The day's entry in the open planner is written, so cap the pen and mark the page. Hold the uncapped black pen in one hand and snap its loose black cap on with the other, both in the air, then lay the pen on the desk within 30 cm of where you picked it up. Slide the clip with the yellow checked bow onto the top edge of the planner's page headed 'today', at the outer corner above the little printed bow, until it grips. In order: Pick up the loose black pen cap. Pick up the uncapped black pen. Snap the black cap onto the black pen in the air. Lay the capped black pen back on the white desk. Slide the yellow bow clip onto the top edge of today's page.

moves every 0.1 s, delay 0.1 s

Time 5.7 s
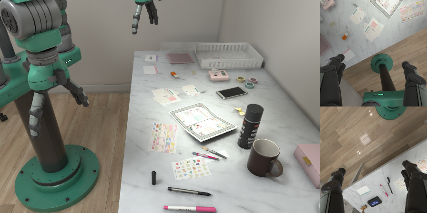C535 R438591369500600500548500588126t500425646i512574647m488574647e388501402 L483574499500600500452500412126t500575645i512426647m488426647e430487527

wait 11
Le502500505
Le504501508
hold
Le504502507
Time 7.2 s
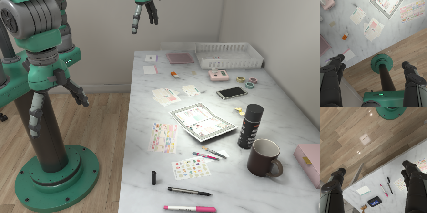C535 R438591369500600500548500588126t500425646i512574647m488574647e388501402 L483574499500600499452499412126t500575645i512426647m488426647e431487530

hold
L500500499e504503507
Le504504508
L500500499
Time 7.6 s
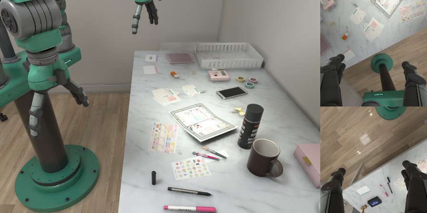C535 R438591369500600500548500588126t500425646i512574647m488574647e388501402 L483574499500600500452499412126t500575645i512426647m488426647e433488533

Le503504506
hold
Le503506507
hold
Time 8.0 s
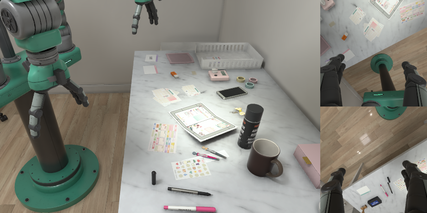C535 R438591369500600500548500588126t500425646i512574647m488574647e388501402 L483574499500600499452499412126t500575645i512426647m488426647e433489534

Le502506505
Le502507506
Le502507505
Le501507504
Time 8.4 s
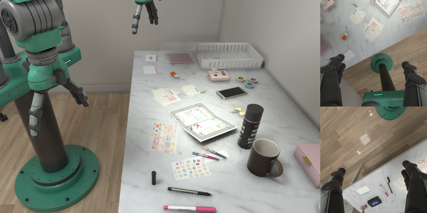C535 R438591369500600500548500588126t500425646i512574647m488574647e388501402 L483574499500600499452499412126t500575645i512426647m488426647e435493537

hold
Le501507502
L501499500
L500500500e501508502
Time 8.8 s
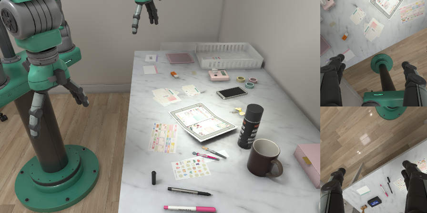C535 R438591369500600500548500588126t500425646i512574647m488574647e388501402 L483574499500600499452499412126t500575645i512426647m488426647e435495538

Le500509503
Le500508502
Le500507501
Le500507501
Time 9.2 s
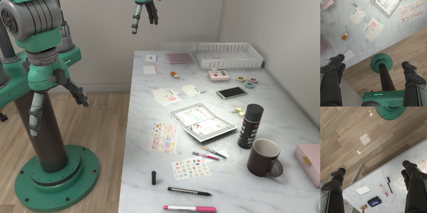C535 R438591369500600500548500588126t500425646i512574647m488574647e388501402 L483574499500600499452499412126t500575645i512426647m488426647e435498539

L500500500e500507500
R501501499t500503500i500498500m500498500 L500500499500500499500t500497500i500503500m500503500e499508500
R504504491499497498500t500508500i500492500m500492500 L499504490499500498500t500492500i500509500m500509500e499506499
R509508482498494496500t500512500i500488500m500488500 L500508480498500496500t500488500i500512500m500512500
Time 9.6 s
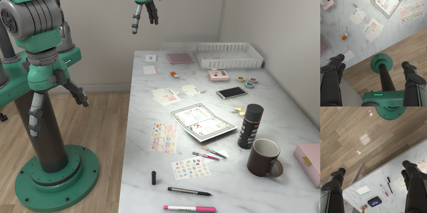C535 R438591368500600500548500588126t500426646i512573647m488573647e388501402 L483574498500600499452499412126t500574646i512427647m488427647e435501539

R514513472497492494500t500511500i500489500m500489500 L500513472497501494500t500489500i500511500m500511500
R517517465496491492500t500508499i500490499m500490499 L499514466495501492500t500491500i500511500m500511500
R519518461495490491500t500506500i500489500m500489500 L499515463494501491500t500493500i500511500m500511500
R519517461494489491500t500505500i500489500m500489500 L500514462493500491500t500495500i500511500m500511500
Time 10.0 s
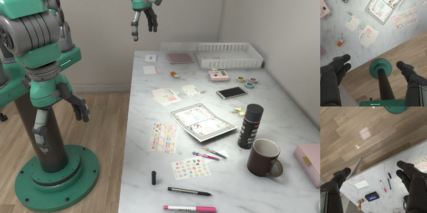C535 R444597357508600497538499592104t500439646i512560647m488560647e390508396 L483579487508600495451500413103t500561646i512441647m488441647e435503536

R518518462494489491500t500506500i500488500m500488500 L500515462494500491500t500495500i500511500m500511500
R518516463495489491500t500507500i500489497m500489497 L500515462494501491500t500494500i500511500m500511500
R514512470496491492500t500508500i500489492m500489492 L499515461493501491500t500492500i500511500m500511500e497510486
R510511478497494494500t500508500i500488486m500488486 L500515462493501491500t500491500i500512500m500512500
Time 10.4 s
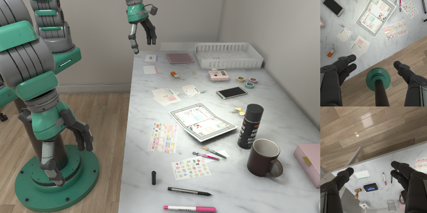C535 R452604341521597493522502597083t500446646i512546646m488546646e394518388 L484586470521597488451500413084t500555646i512454647m488454647e433505530

R506504488t500509498i500488487m500488487 L499516462494501491500t500491500i500512500m500512500
Rt500509494i500489491m500489491 L500517462494501491500t500491500i500512500m500512500
Rt500509490i500490496m500490496 L500516461493501491500t500491500i500511500m500511500
R500500500499500500500t500510487i500491499m500491499 L500515462493501491500t500491500i500506500m500506500
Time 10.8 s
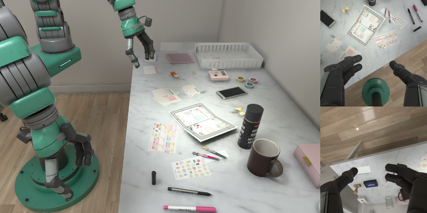C535 R455607335527596492517503598057t500456644i512530632m488530632e395523385 L484593453534592480450500414060t500544646i512467647m488467647e432509520

Rt500511489i500495500m500495500 L499517462494501491500t500489500i500504500m500504500
Rt500509493i500495500m500495500 L500516462494500491500t500488500e493511471
Rt500507497i500496500m500496500 L500516462494501491500t500495499i500506499m500506499e492512470
Rt500506500 L500516461494501491500t500482494i500516495m500516495e491512467
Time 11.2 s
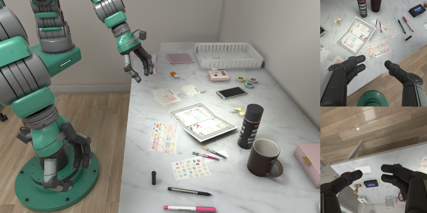C535 R455607335527596491517504598034t500470630i512522631m488522631e394523385 L485600434547584472449500414039t500530646i512474647m488474647e428515504

R500500500t500505500 L500516461493501491500t500497499i500501499m500501499
Rt500502500 L499516463494501491500t500499501i500496501m500496501
Rt500506497i500496498m500496498 L499514471495501493500
Rt500502500i500499500m500499500 L500508478496501495500e495512482
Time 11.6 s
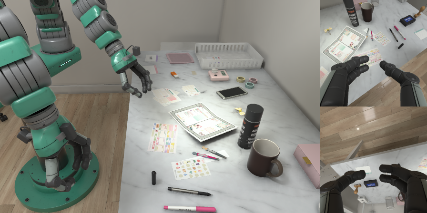C535 R455607335527596491517504598027t500476629i512519631m488519631e394523385 L485607418557575466448500414030t500525645i512478646m488478646e423520489

Rt500504499i500498499m500498499 L501506481497501496500e499516490
Rt500508497i500494497m500494497 L500505481497501496500e500522495
R500500500t500502501i500502501m500502501 L500508479496500495500e497528495
Ri500503501m500503501 L499511476496500494500e491533489
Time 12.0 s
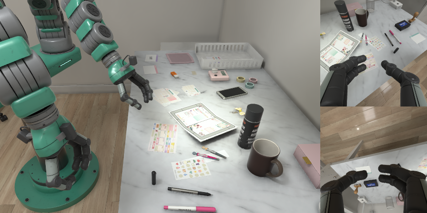C535 R455607335527596491517504598016t500482627i512515629m488515629e394523385 L485610410561570462447499415033t500526646i512476647m488476647e423529485

L500511473496500493500e485535484
Rt500498501 L500514471496500493500e478537478
L501515470496500492500e472538473
L500516470496500492500e470537470
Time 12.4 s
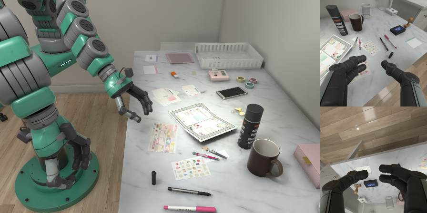C535 R455607335527596491517504598022t500480630i512519630m488519630e394523385 L486615398566562458447499415033t500526646i512476647m488476647e414544476

L499516472496500493500e471534470
L500517474497501494500e474533470
L500518473e480531469
L499524472
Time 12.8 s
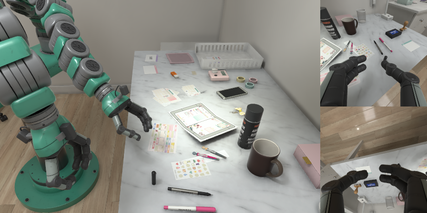C535 R455607335527596491517504598022t500480630i512519630m488519630e394523385 L486622387571555455447500416033t500526646i512476647m488476647e406554466

L499527471499500499500
L500528474e491533471
L499524478e491531478
L498519484e494525484
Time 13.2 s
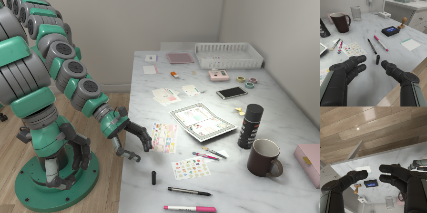C535 R455607335527596491517504598022t500480630i512519630m488519630e394523385 L486634375572553455447500415033t500526646i512476647m488476647e401569450

L500513491e497516491
hold
hold
hold
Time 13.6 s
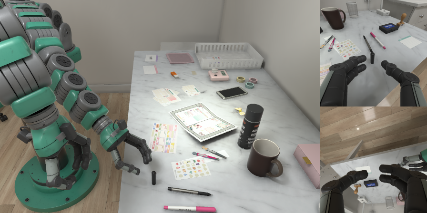C535 R455607335527596491517504598022t500480630i512519630m488519630e394523385 L486638371572553455447500415033t500526646i512476647m488476647e401573447

L500501500
hold
L500501500
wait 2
L500502500
L502505499498500497500
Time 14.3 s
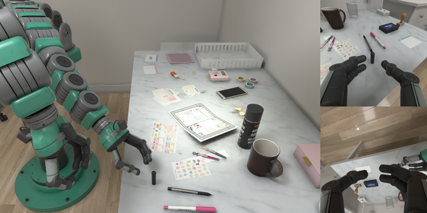C535 R455607335527596491517504598022t500480630i512519630m488519630e394523385 L486638371572553455446500416033t500526646i512476647m488476647e401574447

L504508499495501494500
L505510499494502492500
L506508498494502491500
L507508498494501490500
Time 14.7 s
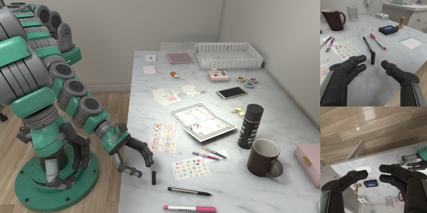C535 R455607335527596491517504598022t500480630i512519630m488519630e394523385 L488641371575544450445500416033t500526646i512476647m488476647e395589448

L507508496494501491500
L507507495495501493500
L508509493
L510507492
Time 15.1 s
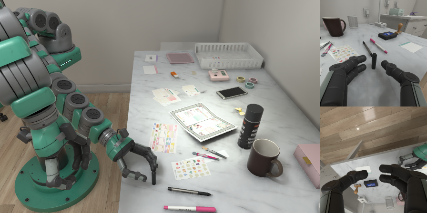C535 R455607335527596491517504598022t500480630i512519630m488519630e394523385 L491644369579532447444500417033t500526646i512476647m488476647e394605448

L508506496
hold
hold
hold
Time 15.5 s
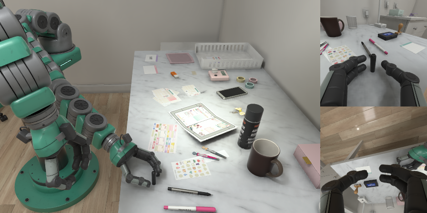C535 R455607335527596491517504598022t500480630i512519630m488519630e394523385 L494646367579531447444500417033t500526646i512476647m488476647e396607447

hold
hold
hold
L501499500
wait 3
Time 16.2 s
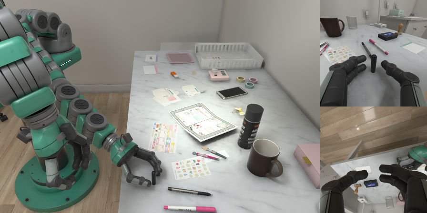C535 R455607335527596491517504598022t500480630i512519630m488519630e394523385 L494646367579531447444500417033t500526646i512476647m488476647e396606447

Lt500494500i500505500m500505500
hold
Lt500494500i500505500m500505500
Lt500494500i500505500m500505500
Lt500494500i500505500m500505500
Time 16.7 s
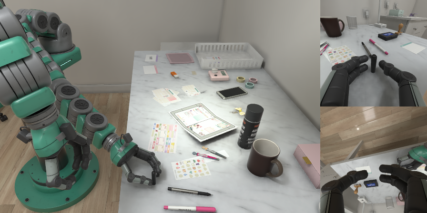C535 R455607335527596491517504598022t500480630i512519630m488519630e394523385 L494646367579531447444500417023t500520646i512480647m488480647e396606447

Lt500494500i500505500m500505500
Lt500494500i500505500m500505500
Lt500494500i500505500m500505500
Lt500497500i500505500m500505500
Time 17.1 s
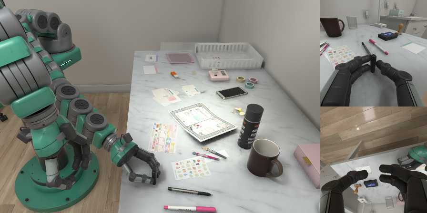C535 R455607335527596491517504598022t500480630i512519630m488519630e394523385 L494646367579531447444500417010t500513646i512486647m488486647e396606447

Lt500496498i500503499m500503499
Lt500490495i500508497m500507497
Lt500483491i500512494m500512494
Lt500483491i500513494m500513494
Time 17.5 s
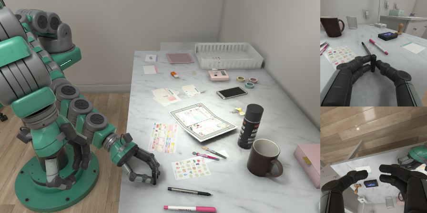C535 R455607335527596491517504598022t500480630i512519630m488519630e394523385 L494646367579531447444500417008t500512645i512487647m488487647e396606447

Lt500483492i500514494
hold
Lm500513495
hold
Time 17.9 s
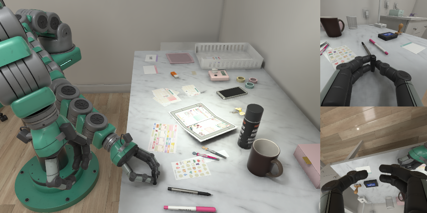C535 R455607335527596491517504598022t500480630i512519630m488519630e394523385 L494646367579531447444500417006t500511645i512487647m488487646e396606447

hold
L499488503e497495503
L498475506
L498466510499500502500
L501465516499499504500
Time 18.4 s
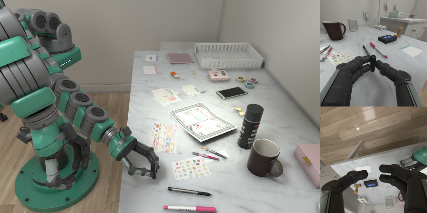C535 R455607335527596492517504598022t500480630i512519630m488519630e394523385 L493637370578532446444499417006t500511645i512487647m488487646e395598449

L502474518498497509500
L502484517497495513500
L503490518497495514500
L504493520497495515500
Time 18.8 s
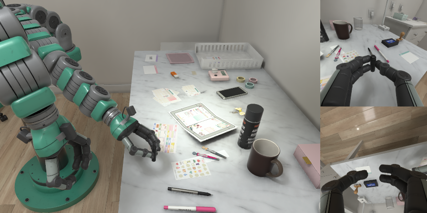C535 R455607335527596492517504598022t500480630i512519630m488519630e394523385 L494629378575542449450486415006t500511645i512487647m488487646e398580455

L505492521497495516500
L504492521497495516500
R505502502 L504492522497495516500
R514507506 L505492523496494517500
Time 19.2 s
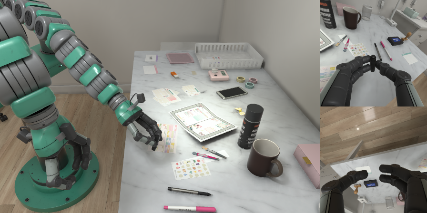C535 R456607335527596492517504598022t500480630i512519630m488519630e395523386 L495626387567556452462471412006t500511645i512487647m488487646e408563463

R524513511 L506492523496494517500
R532518515 L505492523497495517500
R538520517 L506492524497495518500
R539520517 L506493525497494518500
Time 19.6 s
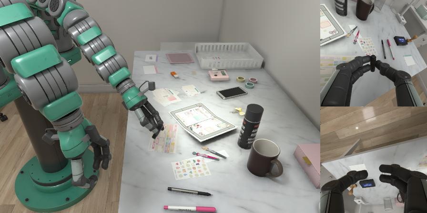C535 R467613341526596492517504599022t500480630i512519630m488519630e403527388 L497624396557567453476459412006t500511645i512487647m488487646e417553471

R539520517 L506493525496494517500
R540521518500500500500 L507493525496495517500
R540520518 L506494525497495518500
R540521518 L506494526497494518500
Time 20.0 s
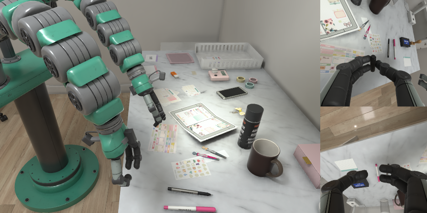C535 R484622348526596492517504598022t500480630i512519630m488519630e418538394 L499621407543577453495450413006t500511645i512487647m488487646e430542482

R540522519 L506493525497494517500
R539523516e530542513 L506494525496495517500
R535527514e527547510 L506494525496495518500
R530531514 L506495524496494518500
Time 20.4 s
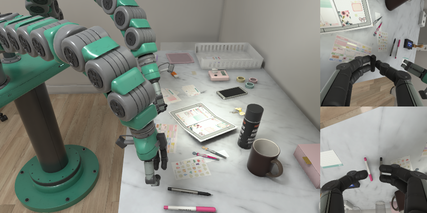C535 R503633357525596492517504598022t500480630i512519630m488519630e435560401 L501617419525583451518446418006t500511645i512487647m488487646e441536494

R524530510 L505496522497495516500e518498515
R517525507 L505496519498496513500t500485493i500515494e517496513
R511516504 L504497513498497509500
R505507501 L502499506499499505500
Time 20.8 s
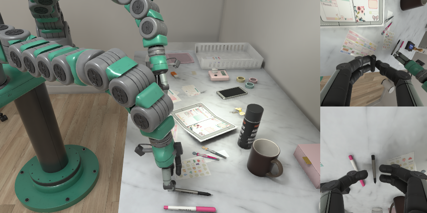C535 R511644360526596492517504598022t500480630i512519630m488519630e440576401 L502615426512584448533447422006t500511645i512487647m488487646e447535500

hold
L500500500
hold
hold
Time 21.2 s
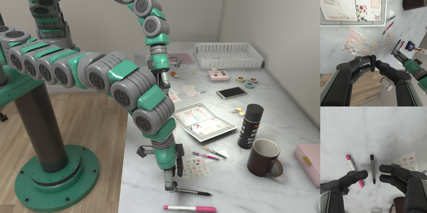C535 R511644360526596492517504598022t500480630i512519630m488519630e441576401 L502615427511585448534447422006t500511645i512487647m488487646e447535500

hold
hold
R499508499
R499515498
R499515499
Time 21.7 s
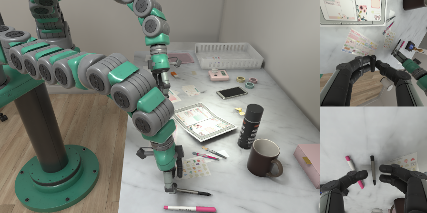C535 R511647360526596492517504598022t500480630i512519630m488519630e440578401 L502615427511585448534448422006t500511645i512487647m488487646e447535499

R499513500
R499511500
R500510500
R500506501
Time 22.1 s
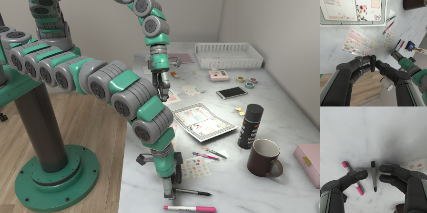C535 R511651359526596492517504598022t500480630i512519630m488519630e440579401 L502615427511585448534448422006t500511645i512487647m488487646e447535499

hold
hold
R501500500
Rt500504500i500498500m500498500
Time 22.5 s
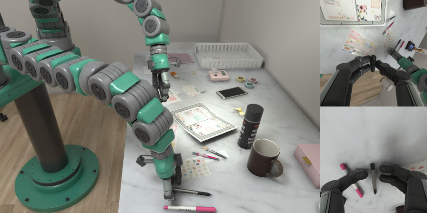C535 R511652360526596492517504598022t500480630i512519630m488519630e441580401 L502615427511585448534448422006t500511645i512487647m488487646e447535499

Rt500506500i500495500m500495500
hold
Rt500504500i500495500m500495500
Rt500503500i500495500m500495500
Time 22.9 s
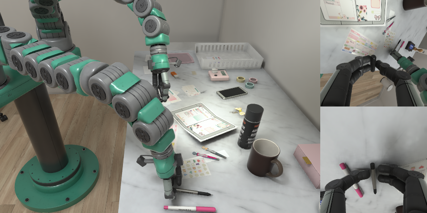C535 R511652360526596492517504598012t500486630i512514630m488514630e441580401 L502615427511585448534448422006t500511645i512487647m488487646e447535499

hold
Rt500499499i500499500m500499500
Rt500501498i500498499m500498499
Rt500501500i500499500m500499500
Rt500501500
Rt500502500i500499500m500499500
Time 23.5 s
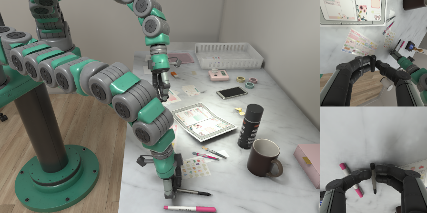C535 R511652360526596492517504598006t500488629i512511630m488511630e441580401 L502615427511585448534448422006t500511645i512487647m488487646e447535499

Rt500501500i500499500m500499500
Lt500485494i500515493m500514494
Rt500502499i500498499m500499499
hold
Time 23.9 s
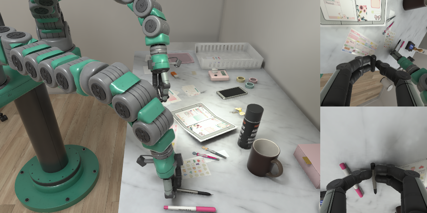C535 R511652360526596492517504598005t500488629i512510630m488510630e441580401 L502615427511585448534448422006t500511645i512488646m488488646e447535499

Rm500499499
Rm500499500
hold
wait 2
R491499501e497487507 Lt500484492i500513494
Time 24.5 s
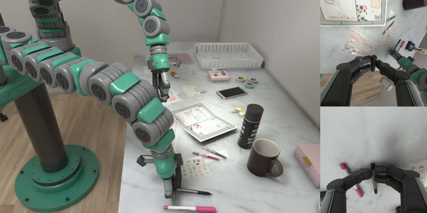C535 R511652360526596492517504598004t500489629i512510630m488509629e441580401 L502615427511585448534448422006t500512646i512488646m488488646e447535499

R481499504e492471512
R475499507
R474499509 L500500500
R472499509
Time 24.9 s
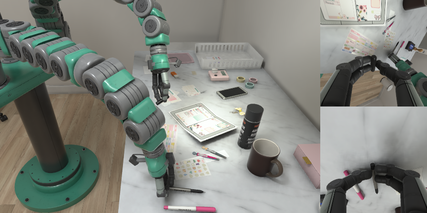C535 R503652362527596492517504598004t500489629i512510630m488509629e435566405 L502615427510585448534448422006t500512645i512488646m488488646e447535499

R471499509 L500500500
R473500508
R479500507
R488499503
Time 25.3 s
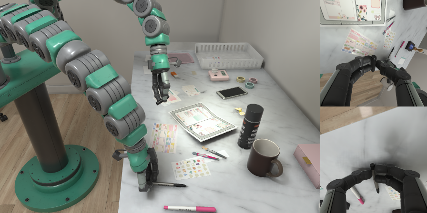C535 R491652366527596492517504598004t500489629i512510630m488508629e426555404 L502615427511585448534448422006t500512645i512488646m488488646e447535499

R495501501
hold
hold
L500500501
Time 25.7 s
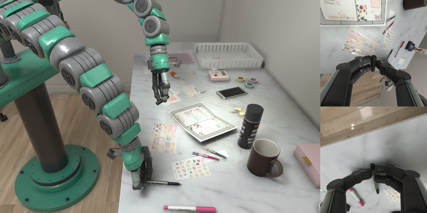C535 R489652366526596492517504598004t500489629i512510630m488508629e426554404 L502615427511585448534448422006t500512645i512488646m488488646e447535499

Rt500501500i500499500
Rt500499500i500501500m500501500 L500500500
Rt500498500i500502500m500502500
Rt500497500i500503500m500503500
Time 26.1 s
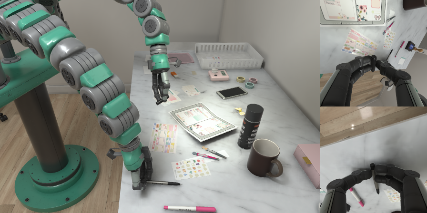C535 R489652366526596492517504598004t500488629i512510630m488509629e426554404 L502615427511585448534448422006t500512645i512488646m488488646e447535500

Rt500493500i500507500m500508500
Ri500507500m500508501
Rt500495500
hold
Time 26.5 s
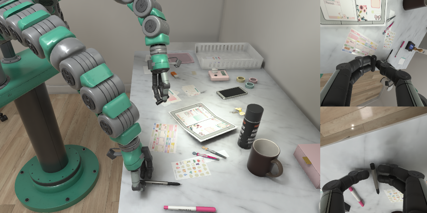C535 R489652366526596492517504598019t500481629i512517630m488517630e426554404 L502615427511585448534448422006t500512645i512488646m488488646e447535500

hold
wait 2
R500500500501499502500
R502500499502499506500
R505500499502498509500
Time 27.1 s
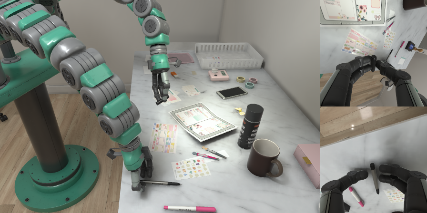C535 R489652366524597493516503599021t500480629i512518630m488518630e428556404 L502615427511585448534448422006t500512645i512488646m488488646e447535500

R507500500503497511500
R507501501504497512500e525529498
R507501499503498511500e521532493
R505502499502498509500e516536492
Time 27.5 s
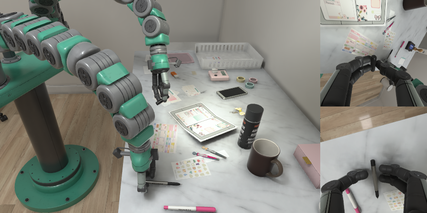C535 R491652366510599497513502599021t500480629i512518630m488518630e436564405 L502615427511585448534448422006t500512645i512488646m488488646e447535500

R503503503502498507500e510532494
Re504517496
hold
hold
